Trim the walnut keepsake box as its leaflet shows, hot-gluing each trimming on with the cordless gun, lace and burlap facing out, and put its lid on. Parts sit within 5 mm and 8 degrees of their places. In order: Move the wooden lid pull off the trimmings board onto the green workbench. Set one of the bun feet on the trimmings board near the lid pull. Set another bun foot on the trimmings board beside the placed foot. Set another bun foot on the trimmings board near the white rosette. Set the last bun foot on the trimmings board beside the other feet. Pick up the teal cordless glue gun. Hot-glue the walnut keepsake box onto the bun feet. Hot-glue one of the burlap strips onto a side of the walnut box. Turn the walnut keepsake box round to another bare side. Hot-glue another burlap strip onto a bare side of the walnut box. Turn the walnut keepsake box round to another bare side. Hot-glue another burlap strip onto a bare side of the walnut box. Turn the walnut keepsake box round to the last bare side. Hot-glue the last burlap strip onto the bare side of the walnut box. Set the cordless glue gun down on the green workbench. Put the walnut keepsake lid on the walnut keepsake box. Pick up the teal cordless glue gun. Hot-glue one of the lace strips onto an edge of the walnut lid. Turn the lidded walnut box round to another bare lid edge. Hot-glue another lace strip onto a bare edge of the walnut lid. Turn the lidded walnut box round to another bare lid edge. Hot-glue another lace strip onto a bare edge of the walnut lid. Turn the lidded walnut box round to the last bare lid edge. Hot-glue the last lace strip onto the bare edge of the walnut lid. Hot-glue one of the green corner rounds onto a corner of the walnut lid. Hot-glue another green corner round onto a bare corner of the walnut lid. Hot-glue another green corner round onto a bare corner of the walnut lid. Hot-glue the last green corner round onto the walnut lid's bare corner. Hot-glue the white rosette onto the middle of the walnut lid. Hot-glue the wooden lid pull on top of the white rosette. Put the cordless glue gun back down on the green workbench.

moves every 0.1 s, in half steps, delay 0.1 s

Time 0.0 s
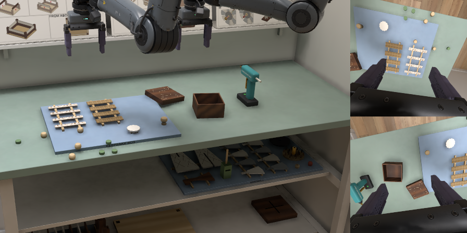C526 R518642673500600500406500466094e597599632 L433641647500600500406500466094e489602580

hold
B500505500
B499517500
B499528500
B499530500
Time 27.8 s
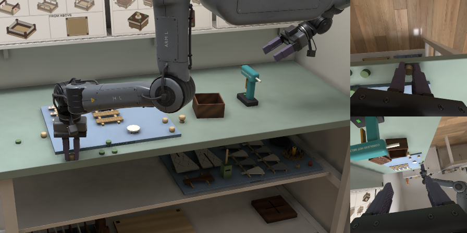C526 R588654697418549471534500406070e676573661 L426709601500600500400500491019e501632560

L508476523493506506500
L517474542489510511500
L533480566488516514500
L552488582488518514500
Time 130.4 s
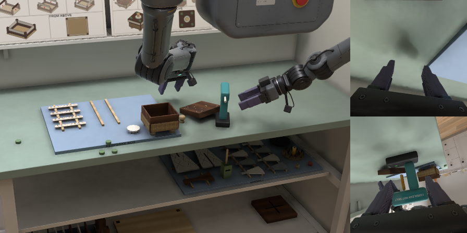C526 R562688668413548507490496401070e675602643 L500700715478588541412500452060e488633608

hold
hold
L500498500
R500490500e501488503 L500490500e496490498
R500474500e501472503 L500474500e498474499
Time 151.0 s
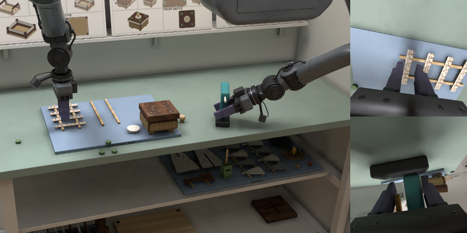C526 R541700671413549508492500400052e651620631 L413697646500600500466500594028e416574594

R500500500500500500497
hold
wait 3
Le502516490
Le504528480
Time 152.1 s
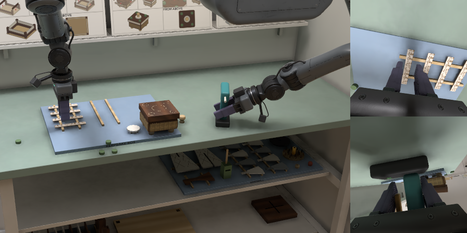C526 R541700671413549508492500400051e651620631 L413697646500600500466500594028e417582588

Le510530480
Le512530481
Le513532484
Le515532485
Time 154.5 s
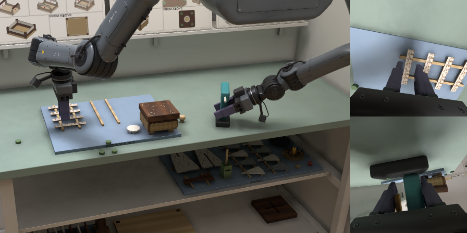C526 R541700671413549507492500400051e651620631 L413697646500600500466500594028e450620580

hold
R500490500
R499480497
R493470491497498501500
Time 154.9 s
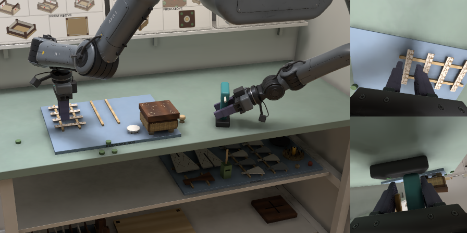C526 R541699670413549507492500400051e652619631 L413697646500600500466500594028e450620580

R484464476492496503500
R468468448484494506500
R451478421479492509500
R438484405476492510500
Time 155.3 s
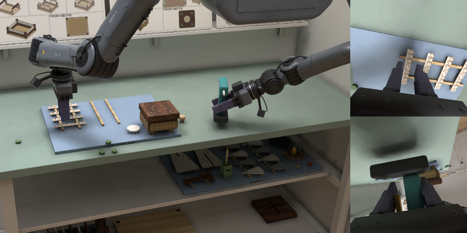C526 R536692662412547500495492400051e652620629 L413697646500600500466500594028e450620580

R433486401475492507500
R433488401475490507500
R432488402478490506500
R430490404479490504500
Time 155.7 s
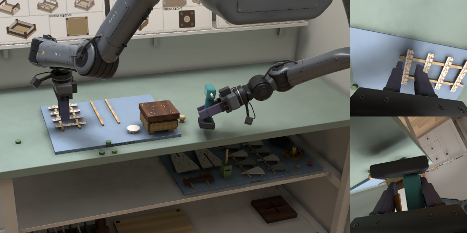C526 R521689640409540486503473404051e644625624 L413697646500600500466500594028e450620580

R428494403480490502500
R424498408481490499500
R422500411480490496500
R420506417480490492500
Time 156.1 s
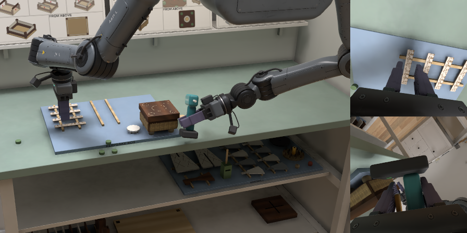C526 R505688619411537473510459409051e630630619 L413697646500600500466500594028e450620580

R419514423479488487500
R431516443482488486500
R449514461486492488500
R475508481492496492500
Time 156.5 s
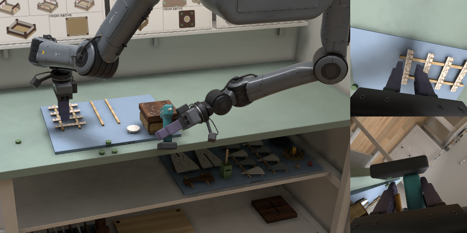C526 R489691604417539461513445418051e612633618 L413697646500600500466500594028e450620580

R494502493
hold
hold
R498500504500500500490 L498508499
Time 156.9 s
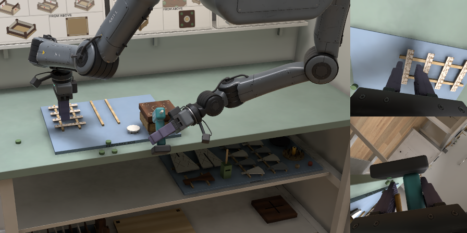C526 R487692602418540459512443419051e611633618 L413697646500600500466500594028e450620580

R497502507500500500490 L498516499
R499502508500500500490 L501528498
R500502506 L501536498
R503502503501500498490 L499532497
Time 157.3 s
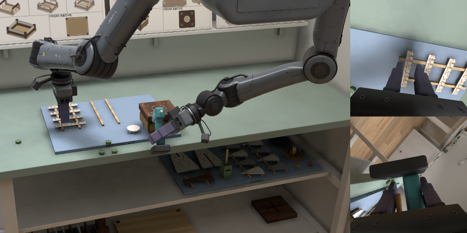C526 R486693603418540459512443419048e610633619 L413702646500600500466500594028e450620580

R506500502500500500490 L498518499500502500472
R513500505500500500490 L499508502
R522500509500500500490
R528498510500500500490
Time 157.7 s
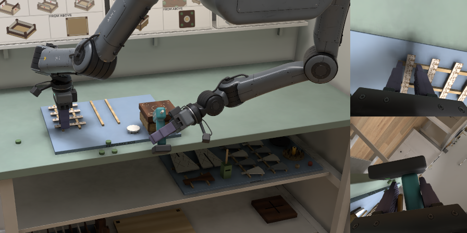C526 R488693604418541459512443419046e613633620 L413705646500600500466500594028e449620580

R529498508
R526500506
R519500506
R511500505
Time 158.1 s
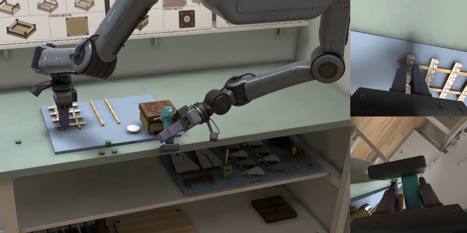C526 R494693606418541459512443419046e618632620 L412705646500600500466500594015e449620580

R506498502
hold
hold
hold
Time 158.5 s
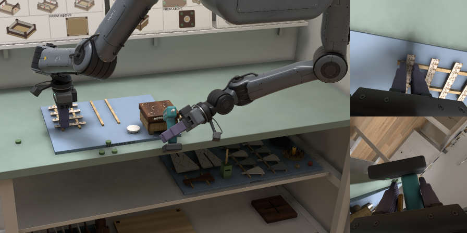C526 R495693606418541459512443419046e618632620 L412705646500600500466500594015e449620580

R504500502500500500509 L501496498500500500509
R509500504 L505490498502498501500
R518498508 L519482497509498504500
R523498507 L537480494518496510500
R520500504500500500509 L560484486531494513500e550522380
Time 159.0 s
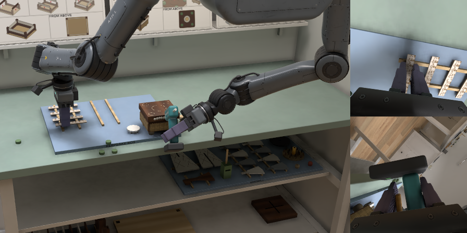C526 R498693608418541459512443419050e621632621 L415702645497600505465495594015e453622571

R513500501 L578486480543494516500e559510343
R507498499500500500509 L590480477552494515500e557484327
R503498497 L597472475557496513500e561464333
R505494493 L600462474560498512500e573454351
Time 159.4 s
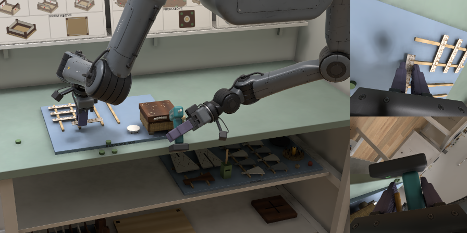C526 R501693608418541459512443419051e623632621 L433698641486592536463461585016e466620537

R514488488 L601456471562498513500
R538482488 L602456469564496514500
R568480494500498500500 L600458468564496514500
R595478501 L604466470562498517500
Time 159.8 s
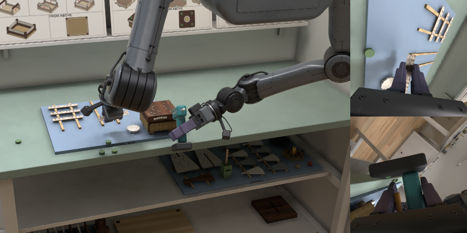C526 R506690606418541459512443419051e632630619 L455689635478565573467425557016e487611515

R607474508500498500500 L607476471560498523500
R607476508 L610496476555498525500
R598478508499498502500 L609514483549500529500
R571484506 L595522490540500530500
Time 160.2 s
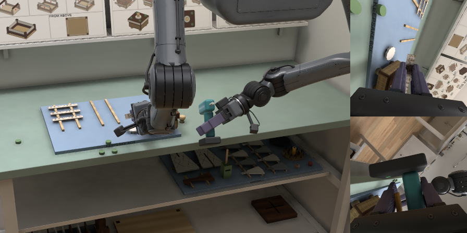C526 R530685607419541458513443419051e652621619 L479686629469525592481404520016e505611515

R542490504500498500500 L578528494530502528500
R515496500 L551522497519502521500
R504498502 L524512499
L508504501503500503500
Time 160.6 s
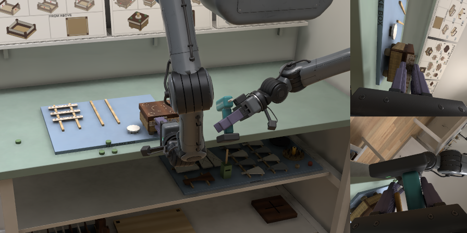C526 R538683608420541457514443419051e657618620 L493691628468501595499400501016e511617525

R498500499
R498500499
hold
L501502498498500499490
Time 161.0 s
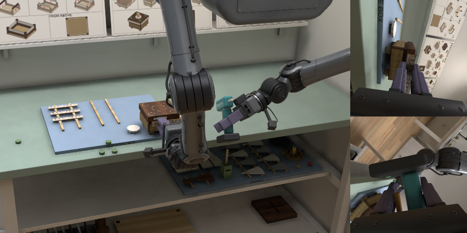C526 R538683608419541457514443419051e657618620 L494691628468500595500400500016e511617525

L499500502
L496500509
L493500521
L492498529
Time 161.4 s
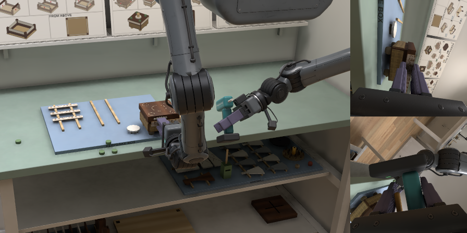C526 R538683608419541457514443419051e657618620 L493691630468501595500400501015e511618526

L492498529
L492500525
L493500517
L495500511
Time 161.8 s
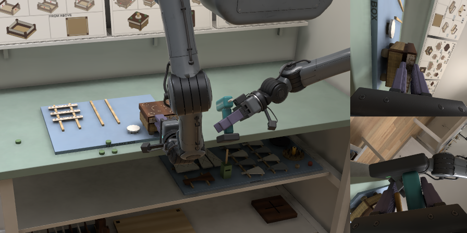C526 R538683608419541457514443419051e657618620 L491691636468501595500400501015e510619529

L498500506
L498500504
hold
hold
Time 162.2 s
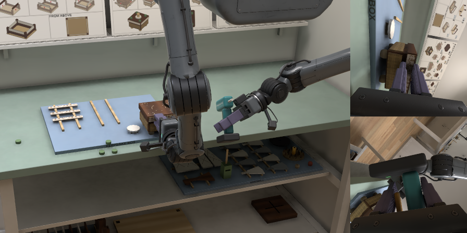C526 R538683608419541457514443419051e657618620 L491691636468501595500400501015e509620529

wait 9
L501500498
L502500496
L502500494
L503500493
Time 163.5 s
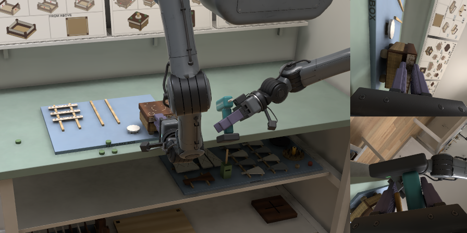C526 R538683608419541457514443419051e657618620 L491691636468501595500400501015e510620529

hold
hold
hold
L496500500500508500500
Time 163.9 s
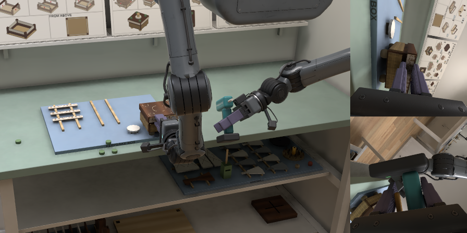C526 R538683608419541457514443419051e657618620 L492691635468501595500400501015e510619528

L491500501500518500500
L484500502500532500500
L478500506500544500500
L475500509500552500500
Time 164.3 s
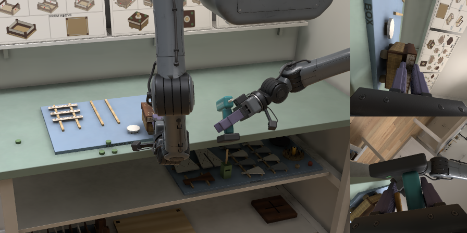C526 R538683608419541457514443419051e657618620 L489691636490500599500400501015e493619526

L474500511500554500500
L478500512500554500500
L479500515500554500500
L479500519500554500500
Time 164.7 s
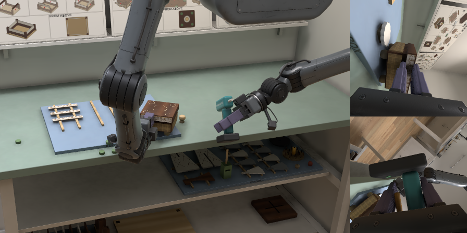C526 R538683608419541457514443419051e657618620 L484691638530500595500400500015e466618532

L481500520500556500500
L484500524500556500500
L486500524500554500500
L487500525500552500500
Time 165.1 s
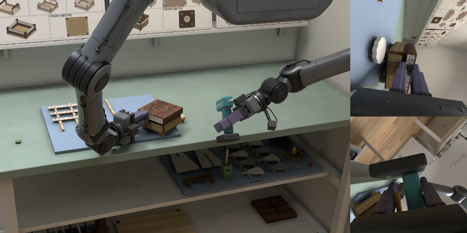C526 R538683608419541457514443419051e657618620 L480691643566500575500400500015e445615553

L490502524500552500500
L494502526500552500500
L495502528499548502500
L496500524501538503500
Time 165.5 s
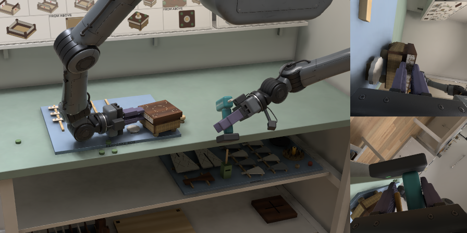C526 R538683608419541457514443419051e657618620 L478691647589500545499400500015e439612583

L499500517501526503510
hold
L503500503500504500500
hold
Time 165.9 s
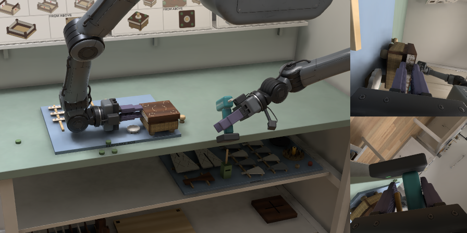C526 R538683608419541457514443419051e657618620 L477691649594500534500400500015e441611593

hold
hold
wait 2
R486502498500500500507 L493500497
R463506495 L483500495500498500500
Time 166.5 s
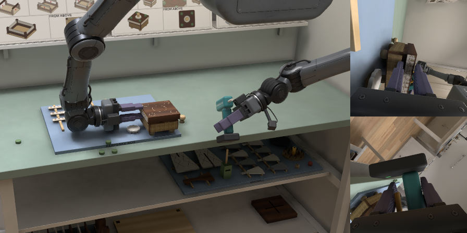C526 R537683608420541457514443419051e656619620 L477691650594500534500400500025e441611593

R430512492 L467502497502492501500
R404516490 L457506504503484503503
R392518490 L453510519503468508500
R388520488 L452514536502454512500
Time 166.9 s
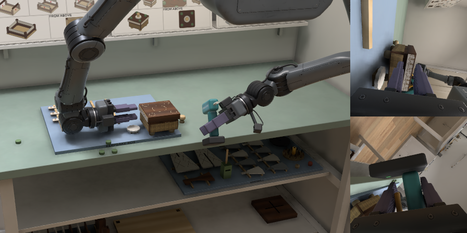C526 R521686606419540457514443419051e640627619 L470692650591502542503400499025e440612589

R386520487 L452516543496446516500
R391518487 L450516548490442518500
R406516491 L448512546486442518500
R427512493 L450510542482442518500
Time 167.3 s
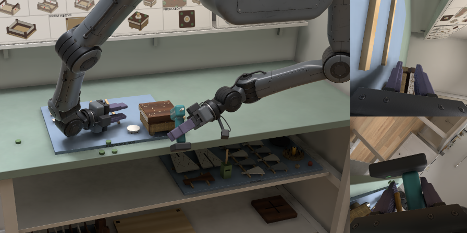C526 R496691603419540457515443419051e617632619 L459695659566514574513401506028e441614568

R460508496 L450510538474444520500
R484502498 L452508532471444518500
L455506529467446517500
L458506524466448514500
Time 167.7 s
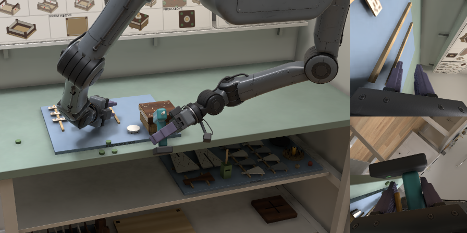C526 R488692602420541457514443419051e611633619 L449697667528537589519407533028e447616552

L455504520464450513500
L455502514460450512500
R499500502 L456500508459452511500
L454500500458454508500
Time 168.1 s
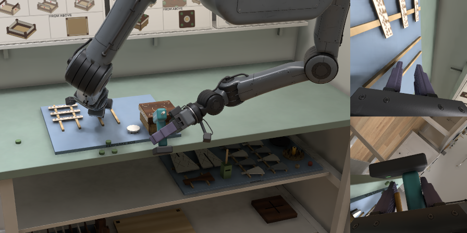C526 R488692602420541457514443419051e611633619 L439698670491562578509423563028e451618550

L450500494455458505500
L446500490451460499500
L440500482449464492500
L435498475450470484500
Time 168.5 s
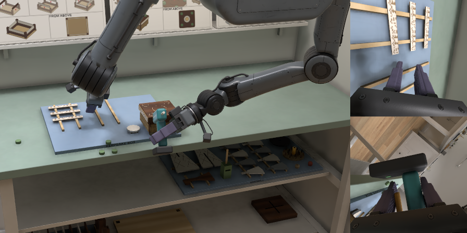C526 R488692602419541457514443419051e611633619 L428698669471584545486449585028e452622561

L430496464451478473500
L431498458454486466500e525510617
L446500462463494463500
L464502472473500465500
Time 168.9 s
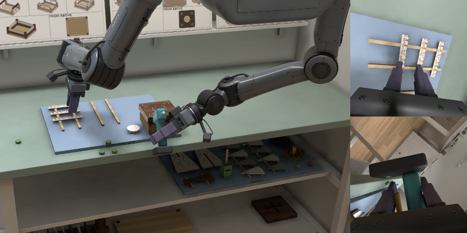C526 R488692602419541457514443419051e611633619 L412697661486598510466486593028e456623583

L481500483484502476500
L494498493
L501502498497500497500
L501502498
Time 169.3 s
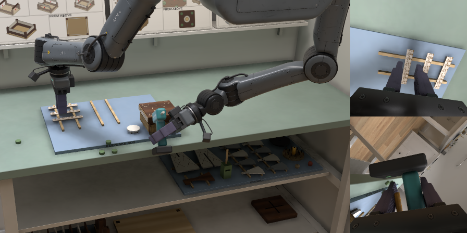C526 R488692602420541457514443419051e611633620 L409697658500600500466500594028e453620591

hold
hold
R501500503498500499490 L500508500
R500498504496502498500 L500518500
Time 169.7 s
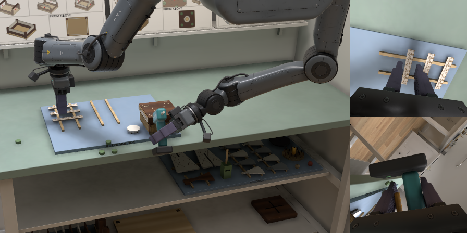C526 R488692602420541457514443419051e611633620 L409698658500600500466500594028e453620591

R500498506496502500500 L500528500
R500500504 L498534499
R500500504498500499490 L498530499
R505500504500500500490 L498520499502502501472
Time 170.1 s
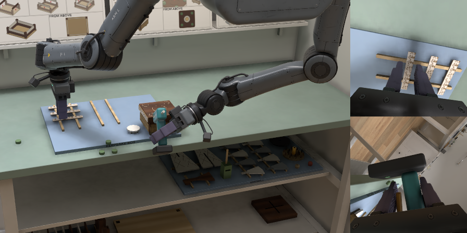C526 R488692603419540457513441421047e610633620 L409704657500600500466501594028e451619591

R514500504500500500490
R524500506500500500490
R527498509500500500490
R528498512 L500504500500500500500
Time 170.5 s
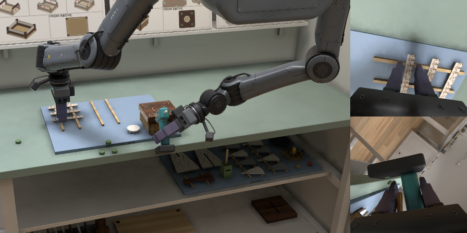C526 R491692605419540457513441421047e614632620 L408705657500600500466500594017e451619591

R524498510
R521500507
R514500504
hold
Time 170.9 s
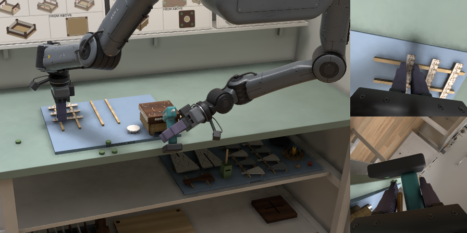C526 R496692606419540457513441421047e618632621 L408705657500600500466500594015e451619591

hold
hold
R506498502500500500509 L503498499500500500509
R511498505 L504490500502500501500
R519500506 L517484496508500506500
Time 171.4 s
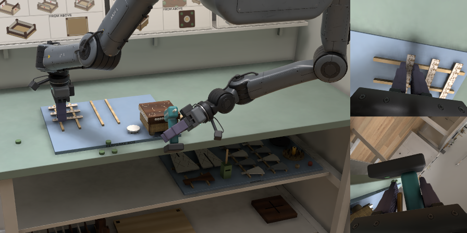C526 R497692607419540457513441421047e619632621 L408705657500600500466500594015e452619591

R521500507500500500509 L533482488517500511500
R520500504 L556488476529498519500e533532373
R514500504500500500509 L574492468540498523500e521514331
L589488463548500520500e513486313
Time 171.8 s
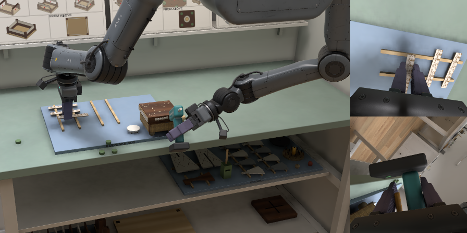C526 R501692608419540457513441421051e623632621 L417701654488598516466481592016e458625565

R502498501 L599478461553502513500
R506494496 L599468459556502510500
R514488488 L599462455559500509500
R536482487 L596458451561498510500e576460380
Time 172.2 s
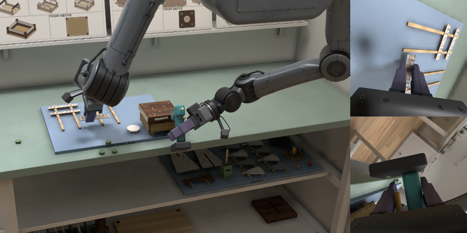C526 R503691608419540457513441421051e625631621 L438696645479583552471444577016e465617530

R566478493 L594456450559498509500e592464404
R595476501 L598460452559496509500
R608474506 L601466455558494511500
R605476507 L604478459554496516500
